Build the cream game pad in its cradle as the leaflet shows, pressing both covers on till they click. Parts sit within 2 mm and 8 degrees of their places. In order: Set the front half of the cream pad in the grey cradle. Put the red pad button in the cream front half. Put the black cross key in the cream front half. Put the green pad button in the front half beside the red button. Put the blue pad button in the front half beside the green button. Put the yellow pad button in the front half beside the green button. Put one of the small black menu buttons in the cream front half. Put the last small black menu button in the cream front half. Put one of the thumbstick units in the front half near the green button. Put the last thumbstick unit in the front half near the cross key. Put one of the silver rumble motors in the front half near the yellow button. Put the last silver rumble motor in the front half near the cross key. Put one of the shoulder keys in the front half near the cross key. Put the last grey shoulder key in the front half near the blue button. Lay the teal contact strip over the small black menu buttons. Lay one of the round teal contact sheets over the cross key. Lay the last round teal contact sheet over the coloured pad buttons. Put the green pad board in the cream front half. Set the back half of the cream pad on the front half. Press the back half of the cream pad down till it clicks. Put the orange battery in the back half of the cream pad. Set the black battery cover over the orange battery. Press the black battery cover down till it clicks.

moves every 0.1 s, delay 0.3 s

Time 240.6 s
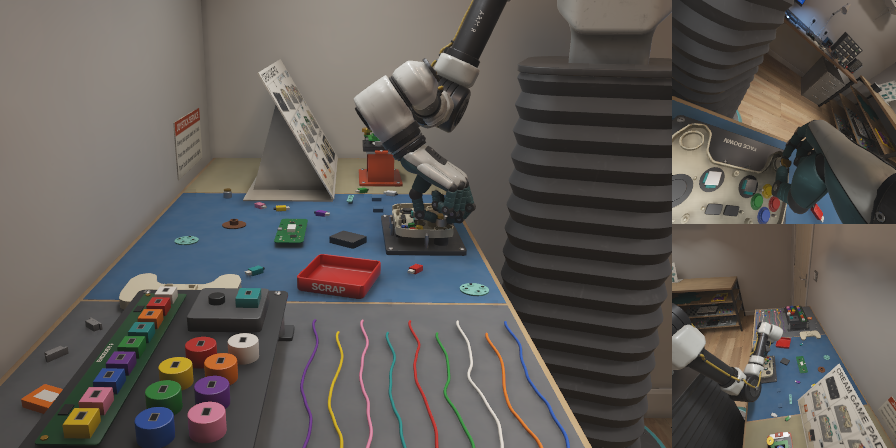C518 R545585500500600500596500471006t518532607i518561608m506544568r490541561l478540555e556543574

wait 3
R501499499
hold
R501499499
hold
hold
R501500500
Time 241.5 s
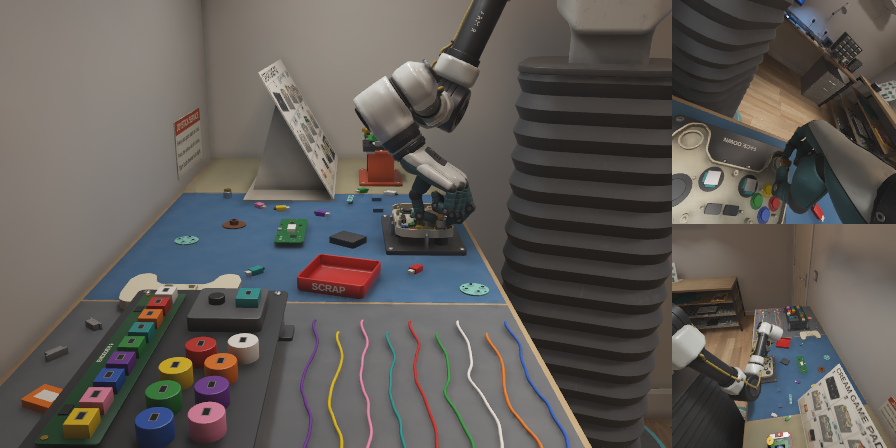C518 R545585499500600500596500471006t518532607i518561608m506544568r490541561l478540555e556543573

R501501500
R502502500
R502502500
R501502500
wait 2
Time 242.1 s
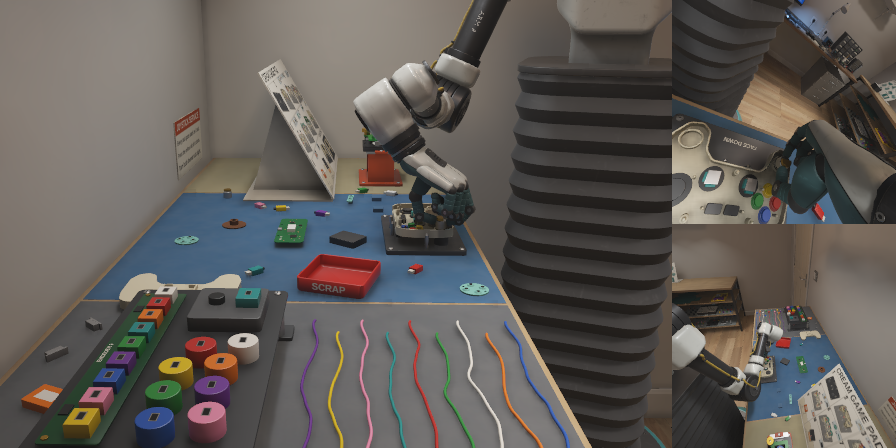C518 R545586499500600500596500471006t518532607i518561608m506544568r490541561l478540555e556544573

hold
Ri500498499
Rt500499500i500499500
Rt500498500i500502500
Rt500496500i500504500
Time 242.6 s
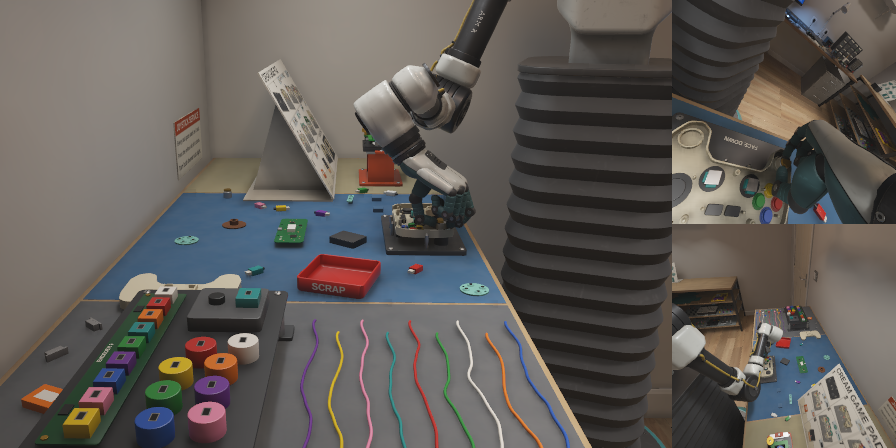C518 R545587499500600500596500471006t518532607i518561608m506544568r490541561l478540555e556544573

hold
hold
R502499499t500501500
Rt500501500i499503501
